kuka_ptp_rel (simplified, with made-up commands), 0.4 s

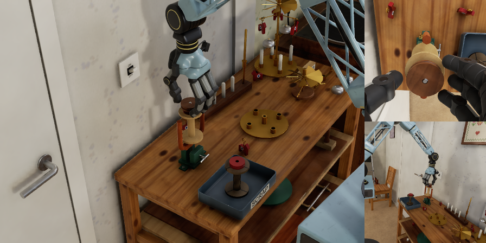R joints -12 29 -16 105 10 48 166, 700 1 224, 0 0 -100, -99 -10 0, 68, tips 0 -46 176, 30 33 179, 0 45 178, -30 32 178. Torso joints 518. Camera -301 1046 1223, 57 -57 -59, -73 -68 -4

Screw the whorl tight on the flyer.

PTP_REL {A1 4.96, A2 -0.58, A3 6.43, A4 0.14, A5 -4.25, A6 -0.51, A7 -25.53}
GRIP(68.3)
